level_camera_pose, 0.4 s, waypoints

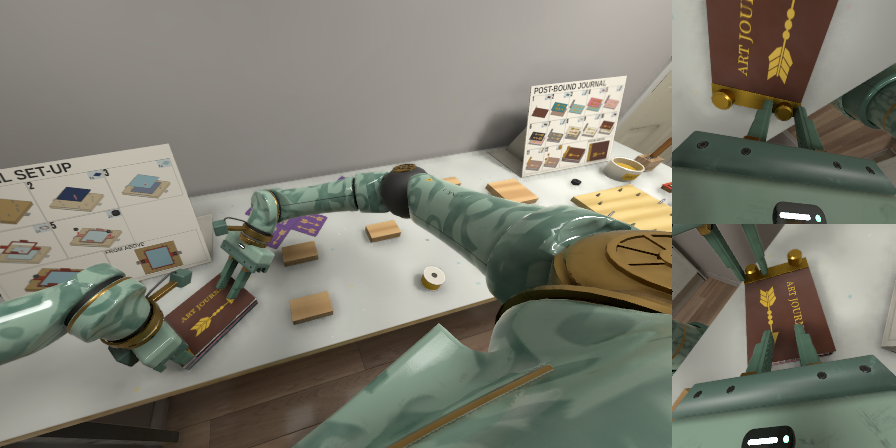R -243 496 264, -48 63 -61, -79 0 61, 30. L -295 491 135, -1 100 1, 81 1 -59, 32. Base. Head -34 47. Camera 538, 0 73 68, 100 0 0
R439624316452563439421500561030 L426623284499600501581501441032 B500500500 E500500

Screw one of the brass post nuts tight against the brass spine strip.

R440627316453565439421500561030 L426623284499600501577501436000
